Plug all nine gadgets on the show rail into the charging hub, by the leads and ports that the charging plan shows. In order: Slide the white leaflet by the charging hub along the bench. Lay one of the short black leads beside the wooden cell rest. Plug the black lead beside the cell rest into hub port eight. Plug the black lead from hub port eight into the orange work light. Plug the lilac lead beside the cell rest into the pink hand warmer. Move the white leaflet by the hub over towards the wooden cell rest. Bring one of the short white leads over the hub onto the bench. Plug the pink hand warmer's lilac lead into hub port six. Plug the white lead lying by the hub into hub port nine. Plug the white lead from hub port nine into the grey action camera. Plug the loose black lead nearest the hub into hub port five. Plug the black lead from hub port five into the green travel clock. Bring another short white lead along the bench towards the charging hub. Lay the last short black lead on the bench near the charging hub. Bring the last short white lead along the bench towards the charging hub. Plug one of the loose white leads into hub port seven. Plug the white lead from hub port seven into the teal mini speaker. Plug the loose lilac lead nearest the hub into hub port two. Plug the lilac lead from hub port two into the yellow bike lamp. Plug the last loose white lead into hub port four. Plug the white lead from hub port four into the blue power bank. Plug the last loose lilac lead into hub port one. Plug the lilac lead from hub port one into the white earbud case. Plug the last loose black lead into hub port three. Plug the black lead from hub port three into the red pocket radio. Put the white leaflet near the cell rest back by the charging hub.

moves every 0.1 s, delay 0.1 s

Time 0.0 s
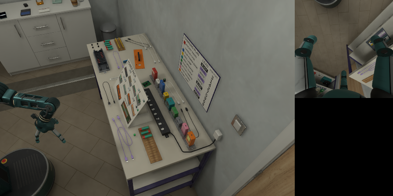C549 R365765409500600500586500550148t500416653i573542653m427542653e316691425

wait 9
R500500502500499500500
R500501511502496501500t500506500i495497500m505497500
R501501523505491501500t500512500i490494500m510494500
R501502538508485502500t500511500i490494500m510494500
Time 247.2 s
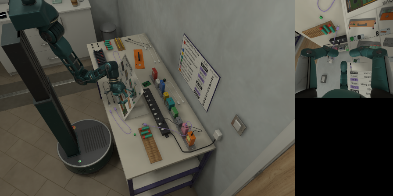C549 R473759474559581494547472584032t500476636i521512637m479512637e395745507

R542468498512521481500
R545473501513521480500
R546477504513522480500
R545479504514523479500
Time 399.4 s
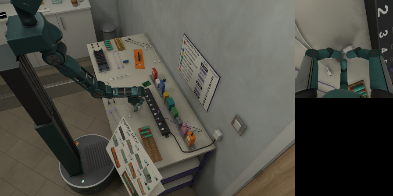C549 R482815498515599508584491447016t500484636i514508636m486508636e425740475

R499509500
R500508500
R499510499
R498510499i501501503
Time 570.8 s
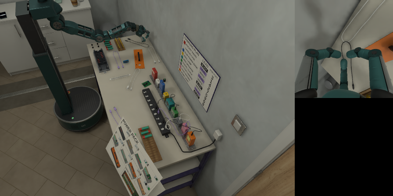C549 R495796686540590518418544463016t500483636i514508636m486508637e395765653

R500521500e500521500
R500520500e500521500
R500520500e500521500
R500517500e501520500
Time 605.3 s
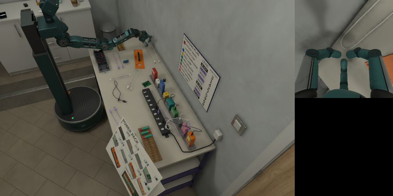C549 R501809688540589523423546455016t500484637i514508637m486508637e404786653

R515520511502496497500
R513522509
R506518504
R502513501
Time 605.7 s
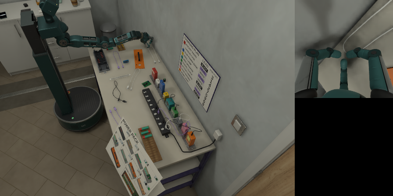C549 R506815691541588526426548453016t500484637i514508637m486508637e405781653

R500510501
R501508500
R500508500
R500508500500500500500
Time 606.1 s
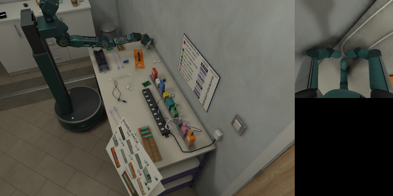C549 R506818691541587526426549454015t500484637i513508636m486508637e405781653

Ri501501500
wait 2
R500509500t500505500i497498501m504498501
Rm504498500
Rt500505500i496498500m504498500
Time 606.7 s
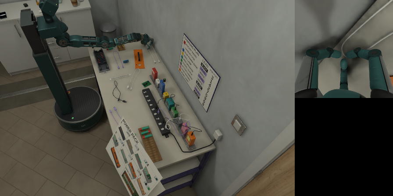C549 R506818691542587526426549454014t500484637i513508636m487508636e405781653

Rt500505500i496497500m504497500
Rt500505500i496498500m504498500
Rt500505499i496498500m504498500
Rt500505500i496498500m504498500
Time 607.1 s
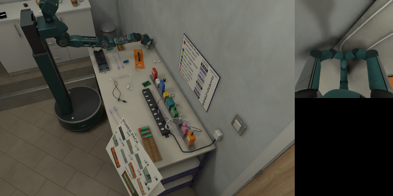C549 R506819691542587526426549454002t500491637i509505636m492505636e405781653

Rt500505500i496497500m504498500
Rt500506499i495497500m505497500
Rt500506498i494497499
Ri494496499m506497499
Rt500506497i493496498m506496498
Rt500508494i492495493m508496494
Rt500515488i485491485m515491486
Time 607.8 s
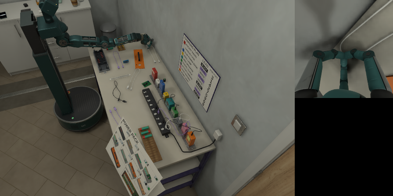C549 R506818691542587526426549454000t500493640i506503639m494504638e405781653

Rt500520482i478487476m522487477
Rt500521481i476486474m523486475
R500507501
R500506501
R500503501i477487475
R500501501
R500497500
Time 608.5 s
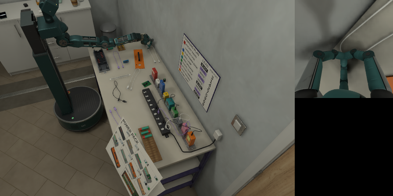C549 R506819691542587526426549454000t500494638i506503638m494503638e405781653

R499494500
R499490499t500520483
R498487499
R498484499
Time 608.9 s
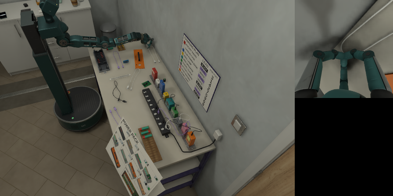C549 R506816691541587526426549454000t500495638i506503638m494503638e405782653

R498484499t500506494i492495493m508495493
R499487499t500504495i494496494m507496494
R499492499t500503496i495497495m505497495
R500496500t500505495i494496494m507496494
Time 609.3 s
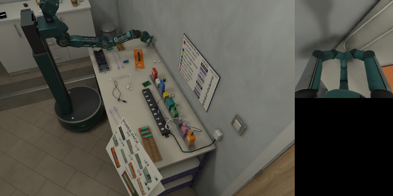C549 R505810691541587526426549454000t500493638i506504638m494504638e405781653

R500499500t500503497i497498497m503498497
hold
hold
R496500499500503500500t500503497
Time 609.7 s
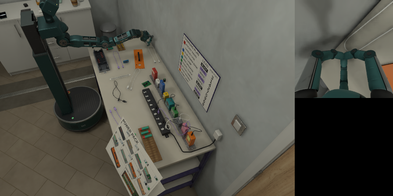C549 R505809691541587526426549454000t500493637i507504637m493504637e405781653

R493500497500505501500t500500498i499499498m501499498
R494501498500504501500t500494499i504503499m496502499
Rt500490500i509505500m491505500
Rt500490500i509505500
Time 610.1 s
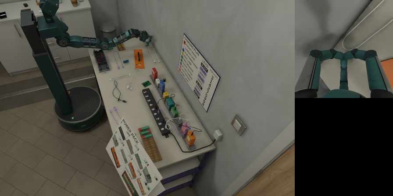C549 R503809690542588524423548457003t500489636i508505636m492505636e404785654

Rt500494500
Rt500499499i502501500
Rt500501500
R502501501
R508508505500501499500m501500500
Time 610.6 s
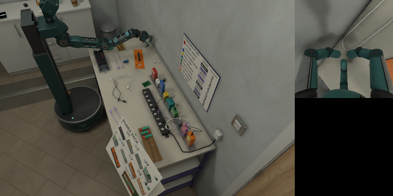C549 R503809690542588524423548457019t500482636i516509636m484509637e404785654

R513515508501502498500i499500500
R510519506
R505516502500501499500t500501500i499499500m501499500
R503516501
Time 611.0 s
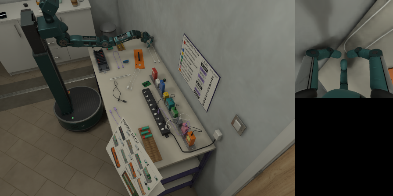C549 R507813692544586524424550459017t500484636i515509636m485509637e405781655

R503514501
R503515501
R502515501
R502513501t500498500
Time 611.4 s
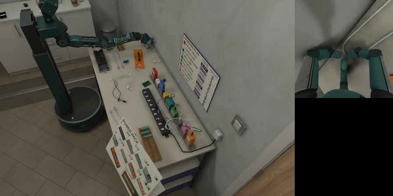C549 R507817692547585524425553460015t500485636i514508636m486508637e404783655

hold
hold
Rt500501501i498499500m502499500
R501510501t500503501i496498500m504498500
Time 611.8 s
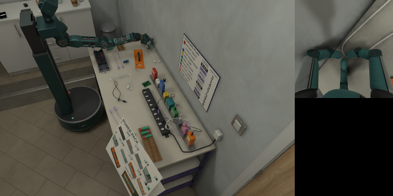C549 R507818692547585525425553460015t500486636i514508636m486508636e404783655

Rt500504501
R501510501t500504500i496498500m504498500
Rt500504500i496498500m504498500
Rt500504500i496498500
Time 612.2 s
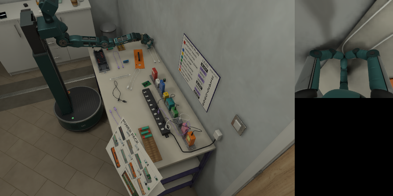C549 R508818692546585524425552460005t500491636i510506636m490506636e405782655

Rt500504501i496498501m503498501
Rt500503500i496498500m504498500
Ri496498500m504498500
Rt500504497i496498497m503498497
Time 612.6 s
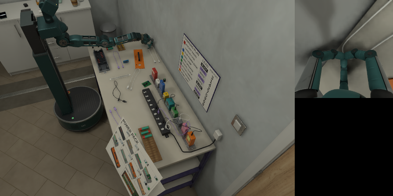C549 R508819692545586524424551460000t500493638i508504638m492504637e405779655

Rt500510493i489494491m510494491
Rt500516487i482490482m518490483
Rt500518484i478487477m521488478
Ri479488478m521488479
R499506500
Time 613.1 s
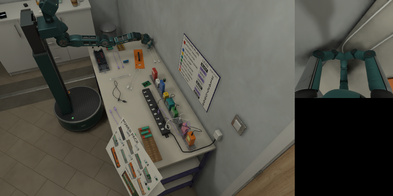C549 R508819692545586524424550459000t500495636i506504636m494504636e405779655

R499504500t500516487i481489481m519489481
R499501500t500512491i486492487m514492487
R499498499t500508494i491495491m509495492
R499495499t500503497i496498496m504498496
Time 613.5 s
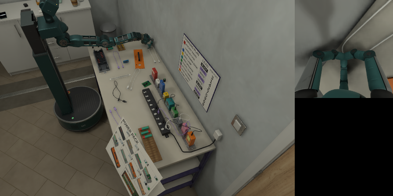C549 R508819692544587523423550459000t500495636i506504636m494504636e405780655

R500491499t500500498i499500498m501500498
R499489499i499500498
R499486499m501500499
R498485499t500502499
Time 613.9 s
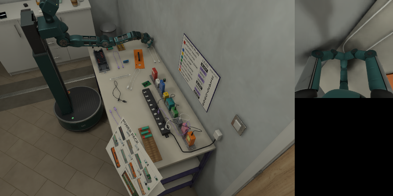C549 R507816692544587523423550459000t500493636i507504636m493504635e405780655

R498484499
R499488500
R499493500
hold
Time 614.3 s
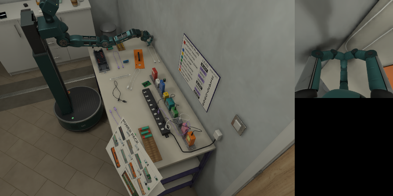C549 R507810692544587523423550459000t500493636i508504636m492504635e405780655

R500499500
hold
hold
R498498502496499496500
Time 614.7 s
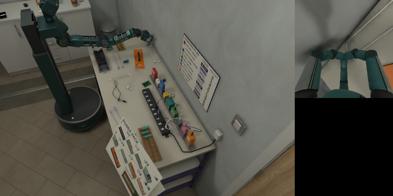C549 R507809692544587523423550459000t500493636i508504636m492504635e405780655

R496495503493499493500t500499500i500500499m499500500
Rt500494500i504502500m496502501
R499498501498500498500t500491500i506504501m494504501
hold
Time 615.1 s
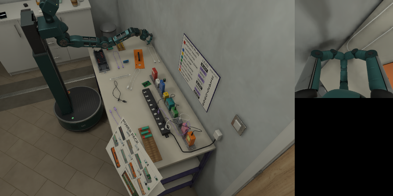C549 R506807693549585518427552455003t500491636i509505635m491505636e403785657

hold
Rt500499500i494496501
Ri500500504m501500500
Rt500501500i501501504
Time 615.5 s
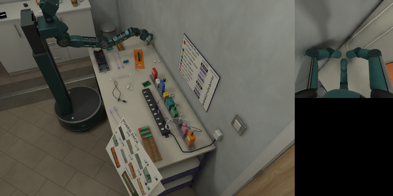C549 R506807692549585518427552455015t500484636i513507637m486508637e403785657

Ri505503505
Ri504502505
Rt500501500i503502505
Ri503502504
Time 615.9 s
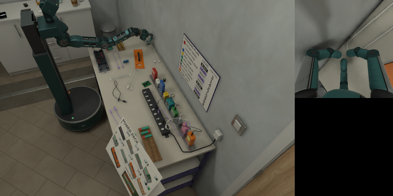C549 R506807692549585518427552455015t500485636i515509643m487507636e403785657

Ri504502504
Ri504502504
Ri504502504
Ri504502504
Ri503502503
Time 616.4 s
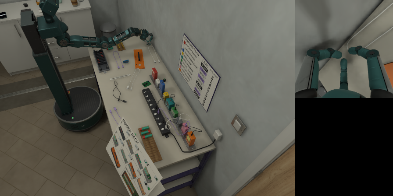C549 R506807692549585518427552455019t500486636i521512650m487507636e403785657

R500501500
R500506501
R501512501
R502515501
R503514500
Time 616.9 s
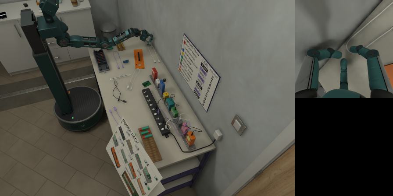C549 R506810693549585518427552455021t500486636i524514652m487507636e403785657

R502512500
R500508500
R496504501499500502500
R492502503498500506500
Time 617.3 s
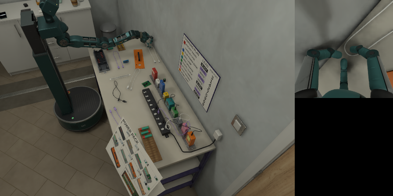C549 R507815693550585518427552455021t500486636i523514652m487507636e403786657

R490502504497500508500i501501501
R489502503497500508500i502501501
R489502503498500507500i503502502
R489502503498500507500i505503502
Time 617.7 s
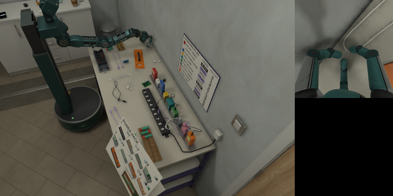C549 R503815694542590515423544453020t500486636i522513652m487507636e403783658

R489502504497500507500i506503502
R489503504497500507500i506503502
R489503504498500507500
R488503503498500507500i503502502
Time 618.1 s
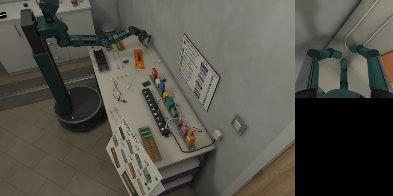C549 R498815695534593511420535452022t500486636i525514653m487507636e403781660

R488503503498500507500i501501501
R488504504498500507500i499499500
R488504505498500507500i497498499
R489503505498500506500i495497499
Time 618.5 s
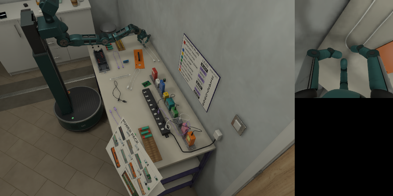C549 R494815696525596508417526451023t500486636i525515653m487507636e403778662

R494502503499500504500i496498499
R500499500
R503493499i501500500
R502486500i502501501
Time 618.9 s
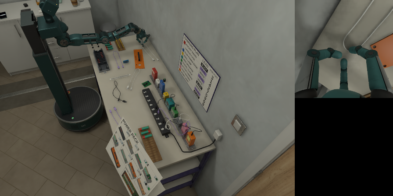C549 R491815697519598506415520450019t500486636i521512652m487507636e404775663

R500481503i503502501
R498482505
R498488504
R499496502
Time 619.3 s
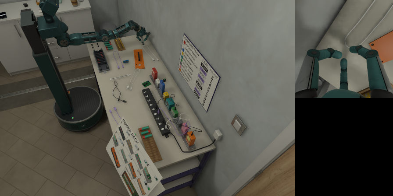C549 R491809698519598507415520451021t500486636i523513653m487507636e404771663

hold
hold
R503501491503504499500t500498500i512507497m499501500
R505503484505508498500i507504488
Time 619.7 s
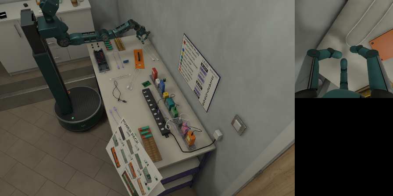C549 R491808698520598507415520451021t500486636i524514653m487507636e404770664

R504504486504507499500i503501484
R502502495i497498487
Ri493496494
Ri491495498
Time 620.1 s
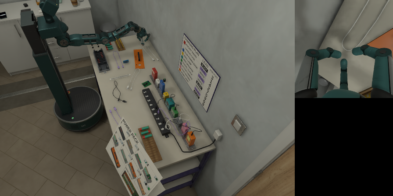C549 R492809694522597510412524459026t500484636i527516637m486508636e404776661

Ri489494500
R500500499t500499500i498499500m501500500
Rt500503498i498499497m505497497
R500502500500499500500t500500501i498499500m499500500
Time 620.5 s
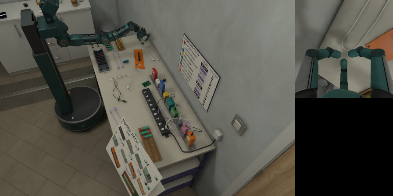C549 R492809694522597510412524458020t500483636i519511637m486508636e404776661

R501510502501496498500t500500499i497498499m501499499
R503519503502494497500t500503498i493496497m504498497
R504522502502495498500t500500501i499500501m498501501
R503518501t500499501i500500501m499501501
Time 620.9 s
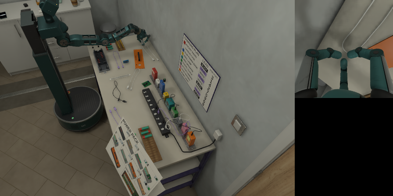C549 R493814695523596513415527454012t500486635i515508634m489506634e404779660

R501513501i500500503m496502503
R501509501m498501501
R500508501
R500508500
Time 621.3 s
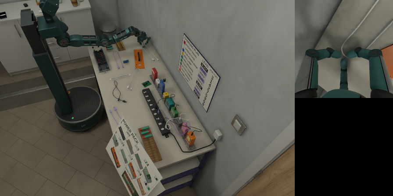C549 R494819695523596513416527453016t500484636i514508637m486508636e403781660

R500507500
hold
hold
Rt500503500i499499501m501499501
Rt500505500i497498501m503498501
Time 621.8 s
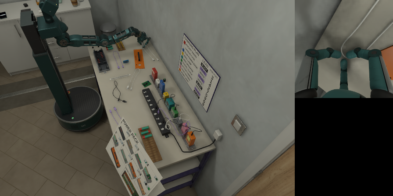C549 R494819695524596513416528453015t500484636i513508635m487508635e403781659

R500507501i497498501
Rt500504500i497498501m503498501
Rt500504500i497498501m503498501
Rt500504501i497498502
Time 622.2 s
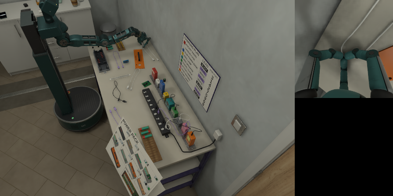C549 R494820695524596514416528453004t500489636i509505635m491505635e403781660

Rt500504501i497498502m503498502
Rt500505500i497498501m503498501
Rt500500499i496498500m504498500
Ri495497500m505497500
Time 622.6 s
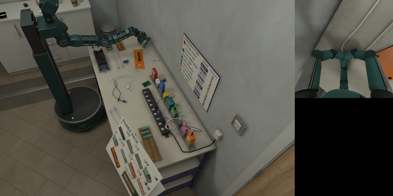C549 R494819695524596514416528453000t500492637i507504637m493504637e403781660

Ri497498499
Rt500505497i495497496m505497496
Rt500512492i487492487m513492487
Rt500517487i480488479m520489479
Rt500517486i478487477m521488478
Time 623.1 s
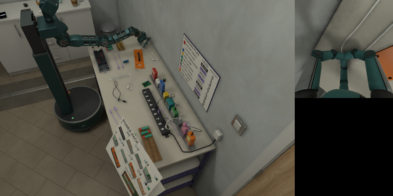C549 R494819695524596514416528453000t500494636i507504637m493504636e403781660

Ri478487478
Rt500515487
hold
R500505500
R500503500
R499500500
R499497500
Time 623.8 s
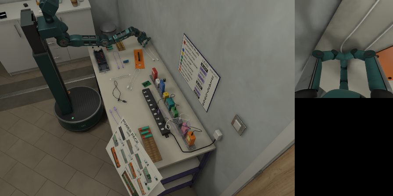C549 R494819695524596513416527453000t500495636i507504636m493504636e403781660

R499494500
R499491499
R499488499
R499486499
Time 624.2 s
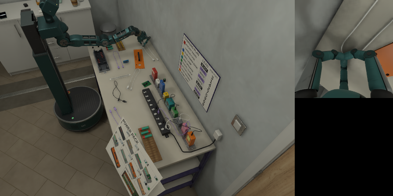C549 R493817695524596513416527453000t500495636i507504636m493504636e403781660

R499484499
R498485499
R499488499
R499493500
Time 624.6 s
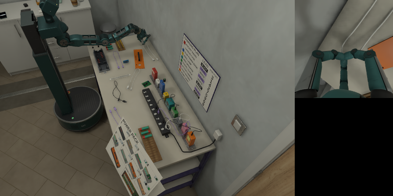C549 R493811695524596513416527453000t500495636i507504636m493504636e404779660

R500497500
R500499500
hold
hold
R501494496
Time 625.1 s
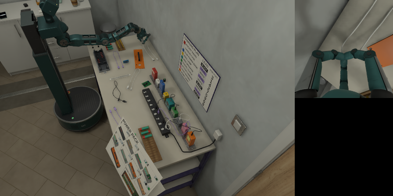C549 R493809694524596513416527453000t500495636i507504636m493504636e404778660

R503486490500501499500
R505477483500502499500
R506472479500503499500
R507469476500504499500
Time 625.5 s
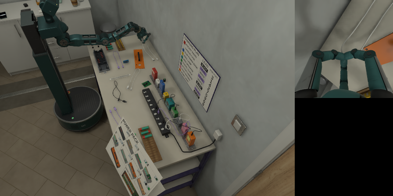C549 R494804691525596513415528454000t500495636i507504636m493504636e405776658

R508470475500504498500
R509471474500504498500
R509472473501504497500
R510473472501504496500
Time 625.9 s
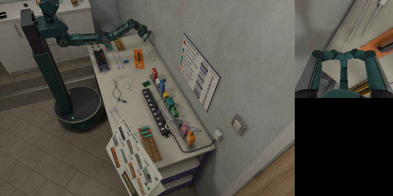C549 R497792680527595512414530459000t500495636i507504636m493504636e407769653

R510475472500503496500
R509477473500503496500
R508481475500503496500
R507485479500503497500
